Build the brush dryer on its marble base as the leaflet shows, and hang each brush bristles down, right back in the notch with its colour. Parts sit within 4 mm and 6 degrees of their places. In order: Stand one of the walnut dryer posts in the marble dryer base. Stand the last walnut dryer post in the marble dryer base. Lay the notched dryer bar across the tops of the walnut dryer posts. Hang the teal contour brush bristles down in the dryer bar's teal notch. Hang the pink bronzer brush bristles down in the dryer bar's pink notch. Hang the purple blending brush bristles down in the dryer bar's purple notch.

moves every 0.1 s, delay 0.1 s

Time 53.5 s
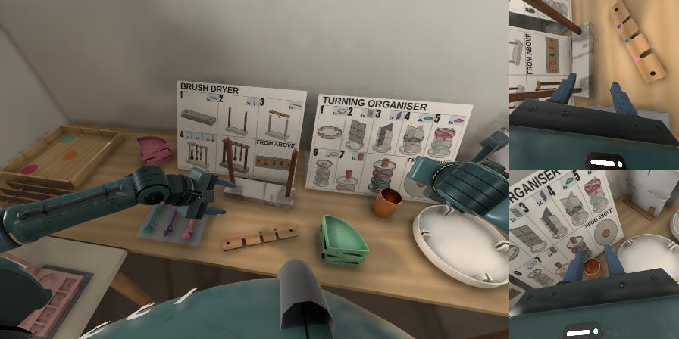C546 R604593337547558567582500443037e624573242 L481621340560571537468563430064e385575280 E510546

L504504488486492491500
L505505487485492491500
L505506487485492491500
L506507487486491491500
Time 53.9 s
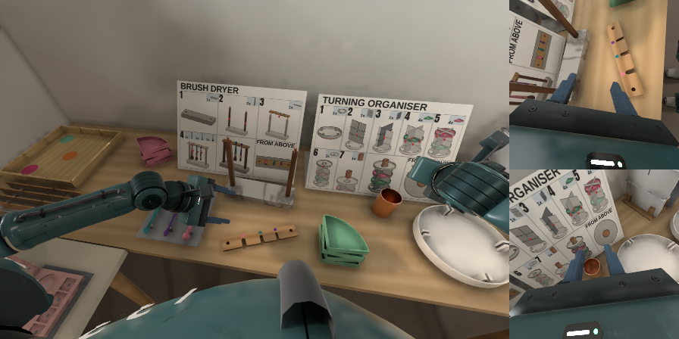C546 R604593337547558567582500443037e624573242 L483623334566569529486549414064e384576277 E510546

L507507488486491491500e500503497
L509508487485492491500
L510509488485492492500
L513510488485492492500
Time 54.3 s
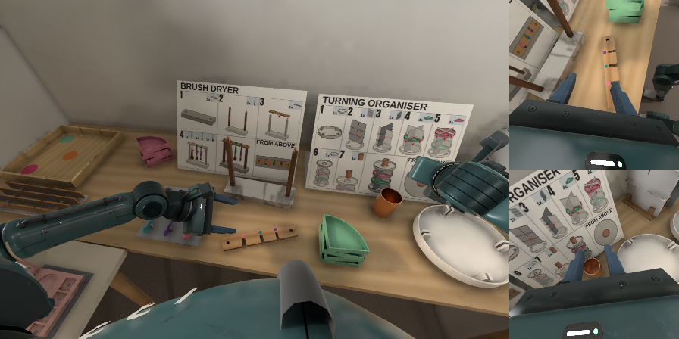C546 R604593337547558567582500443037e624573242 L486626329572566523504529404064e385579276 E510546

L515510488485492492500
L515510490487493493500
L514509493489495495500
L511507495492496496500
